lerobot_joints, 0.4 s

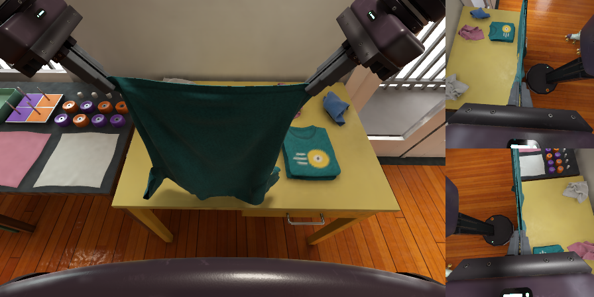R joints 139 61 -105 117 -74 48 71, 401 -147 1290, 1 50 -87, 100 -2 0, 2. L joints 154 62 -125 114 -72 54 61, 407 190 1289, 0 -50 -86, -100 1 0, 3. Torso joints 820. Base. Head 0 56. Camera 126 0 1518, 56 0 -83, 0 -100 0
{"right_j1.pos": 139.4, "right_j2.pos": 61.1, "right_j3.pos": -104.9, "right_j4.pos": 116.6, "right_j5.pos": -74.0, "right_j6.pos": 48.4, "right_j7.pos": 70.9, "right_grip.pos": 2, "left_j1.pos": 154.4, "left_j2.pos": 61.8, "left_j3.pos": -124.8, "left_j4.pos": 113.8, "left_j5.pos": -71.9, "left_j6.pos": 53.8, "left_j7.pos": 60.6, "left_grip.pos": 3, "t1.pos": 819.7, "forward.pos": 0.0, "left.pos": 0.0, "turn_left.pos": 0.0, "pan.pos": 0.0, "tilt.pos": 56.1}

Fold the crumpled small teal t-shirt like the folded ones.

{"right_j1.pos": 138.2, "right_j2.pos": 63.0, "right_j3.pos": -108.2, "right_j4.pos": 119.7, "right_j5.pos": -70.3, "right_j6.pos": 45.1, "right_j7.pos": 71.5, "right_grip.pos": 2, "left_j1.pos": 149.5, "left_j2.pos": 64.9, "left_j3.pos": -122.8, "left_j4.pos": 116.5, "left_j5.pos": -71.4, "left_j6.pos": 49.3, "left_j7.pos": 60.5, "left_grip.pos": 4, "t1.pos": 819.7, "forward.pos": -0.1, "left.pos": 0.0, "turn_left.pos": 0.0, "pan.pos": 0.0, "tilt.pos": 56.1}
